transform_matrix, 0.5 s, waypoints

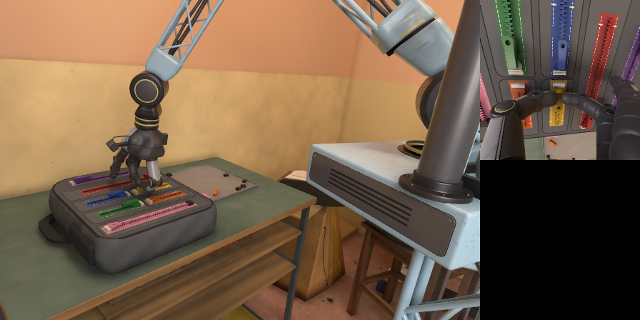R 539 493 819, 13 6 -99, 93 35 15, 4, tips 0 -15 157, 30 99 174, 0 12 159, -30 100 174. Base. Camera -307 629 1184, 85 -44 -30, -43 -90 9
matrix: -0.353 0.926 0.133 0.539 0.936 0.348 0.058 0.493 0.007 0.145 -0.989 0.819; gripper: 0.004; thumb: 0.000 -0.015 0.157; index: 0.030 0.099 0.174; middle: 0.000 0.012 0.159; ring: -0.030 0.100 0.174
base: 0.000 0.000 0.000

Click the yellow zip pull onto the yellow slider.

matrix: -0.353 0.926 0.130 0.539 0.935 0.349 0.054 0.494 0.004 0.140 -0.990 0.817; gripper: 0.000; thumb: 0.000 0.007 0.143; index: 0.030 0.095 0.176; middle: 0.000 -0.023 0.133; ring: -0.030 0.096 0.176
